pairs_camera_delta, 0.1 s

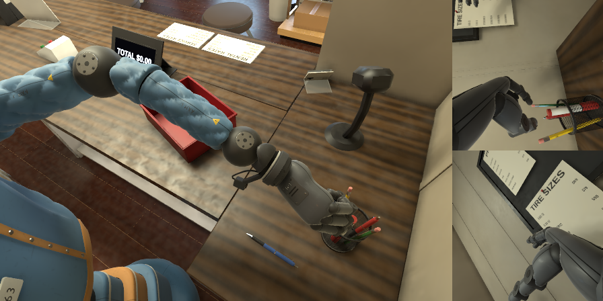R -6 294 157, 57 -70 42, 72 19 -67, 96, tips 17 -13 122, 29 106 123, 6 107 125, -18 107 121. L 214 110 463, 88 18 43, -21 -66 72, 15, tips 17 -24 123, 25 -69 125, 6 -44 75, -13 -40 67. Camera 642, -7 -59 -81

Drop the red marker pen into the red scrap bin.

R: position x=+0 y=+0 z=+0 | L: position x=+12 y=+17 z=+17 rotation rx=+0.2 ry=+0.1 rz=-3.2 grip=+1 thumb thumb_x=+0 thumb_y=+0 thumb_z=+0 index index_x=+0 index_y=+0 index_z=+0 middle middle_x=+0 middle_y=+0 middle_z=+0 ring ring_x=+0 ring_y=+0 ring_z=+0
